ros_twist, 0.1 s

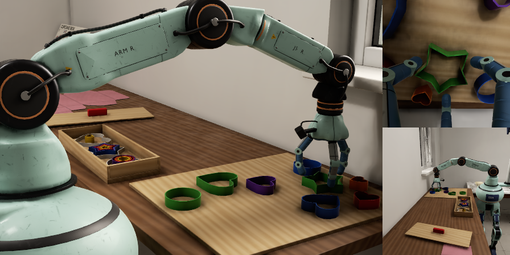R -111 -681 883, 0 1 -100, 87 -50 0, 88, tips 0 -52 147, 45 26 147, -45 26 146. Base. Camera -955 249 1325, 81 -53 -26, -54 -84 0

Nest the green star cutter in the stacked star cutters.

twist: {linear: {x: 0.000, y: 0.000, z: -0.036}, angular: {x: 0.00, y: 0.00, z: 0.00}}
gripper: {position: 0.087}
thumb: {thumb_x: 0.000, thumb_y: 0.026, thumb_z: 0.000}
index: {index_x: -0.022, index_y: -0.010, index_z: 0.000}
middle: {middle_x: 0.022, middle_y: -0.018, middle_z: 0.000}
cmd_vel: {linear: {x: 0.000, y: 0.000}, angular: {z: 0.00}}
